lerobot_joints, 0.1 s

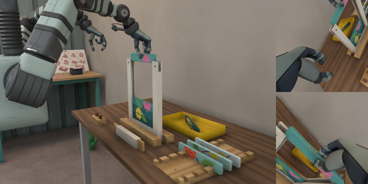R joints 154 -7 43 76 45 -35 -2, 555 6 356, 3 1 -100, 100 -2 3, 6, tips 12 28 104, 19 47 106, 5 48 106, -8 36 48. L joints 167 49 51 101 72 -33 -57, 446 271 385, -1 0 -100, -94 34 1, 30, tips 13 -18 104, 20 -61 105, 5 -61 105, -8 -34 55. Torso joints 598. Base. Camera 20 -910 422, 47 86 -21, 87 -49 -3
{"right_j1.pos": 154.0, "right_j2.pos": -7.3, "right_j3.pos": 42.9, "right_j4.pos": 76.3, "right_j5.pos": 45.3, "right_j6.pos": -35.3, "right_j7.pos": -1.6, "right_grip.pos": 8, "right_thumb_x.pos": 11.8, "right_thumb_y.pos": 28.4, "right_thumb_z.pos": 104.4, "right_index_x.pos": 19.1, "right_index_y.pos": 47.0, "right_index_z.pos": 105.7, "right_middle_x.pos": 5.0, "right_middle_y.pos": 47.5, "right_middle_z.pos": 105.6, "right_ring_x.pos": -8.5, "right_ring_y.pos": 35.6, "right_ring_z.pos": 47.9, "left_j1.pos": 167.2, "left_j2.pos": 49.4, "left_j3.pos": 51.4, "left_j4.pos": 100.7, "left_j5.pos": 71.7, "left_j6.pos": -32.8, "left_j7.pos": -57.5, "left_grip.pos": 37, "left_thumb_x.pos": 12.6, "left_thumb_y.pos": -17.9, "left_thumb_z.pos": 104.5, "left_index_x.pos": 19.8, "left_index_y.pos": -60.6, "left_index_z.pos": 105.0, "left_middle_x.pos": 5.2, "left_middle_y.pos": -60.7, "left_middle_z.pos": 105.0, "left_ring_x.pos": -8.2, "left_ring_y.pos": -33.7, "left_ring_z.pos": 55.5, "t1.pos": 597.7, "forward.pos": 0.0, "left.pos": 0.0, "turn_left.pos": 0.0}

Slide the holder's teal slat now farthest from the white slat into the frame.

{"right_j1.pos": 152.5, "right_j2.pos": -6.4, "right_j3.pos": 43.6, "right_j4.pos": 80.3, "right_j5.pos": 44.6, "right_j6.pos": -30.9, "right_j7.pos": 0.6, "right_grip.pos": 0, "right_thumb_x.pos": 13.2, "right_thumb_y.pos": 35.4, "right_thumb_z.pos": 102.6, "right_index_x.pos": 18.5, "right_index_y.pos": 43.0, "right_index_z.pos": 104.4, "right_middle_x.pos": 4.6, "right_middle_y.pos": 43.4, "right_middle_z.pos": 103.6, "right_ring_x.pos": -8.5, "right_ring_y.pos": 35.6, "right_ring_z.pos": 47.8, "left_j1.pos": 167.2, "left_j2.pos": 49.4, "left_j3.pos": 51.4, "left_j4.pos": 100.7, "left_j5.pos": 71.7, "left_j6.pos": -32.8, "left_j7.pos": -57.5, "left_grip.pos": 37, "left_thumb_x.pos": 12.8, "left_thumb_y.pos": -17.3, "left_thumb_z.pos": 104.1, "left_index_x.pos": 19.8, "left_index_y.pos": -60.6, "left_index_z.pos": 105.0, "left_middle_x.pos": 5.2, "left_middle_y.pos": -60.8, "left_middle_z.pos": 104.9, "left_ring_x.pos": -8.1, "left_ring_y.pos": -33.7, "left_ring_z.pos": 55.6, "t1.pos": 597.7, "forward.pos": 0.0, "left.pos": 0.0, "turn_left.pos": 0.0}
